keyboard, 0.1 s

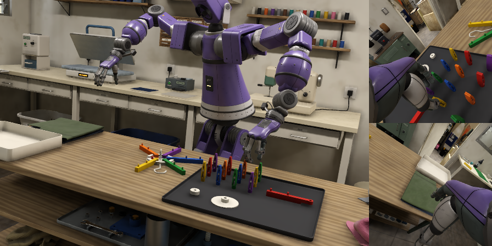R -360 267 1964, 0 100 0, -56 0 -83, 96, tips 15 -12 123, 21 106 124, 4 106 125, -13 107 122. L 273 382 1273, 0 100 0, 77 0 64, 37, tips 15 -21 124, 24 -73 126, 7 -73 126, -10 -40 66. Base. Camera 489, 2 22 98, 100 -9 0

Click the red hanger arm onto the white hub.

L> d17 s16 q4 x1
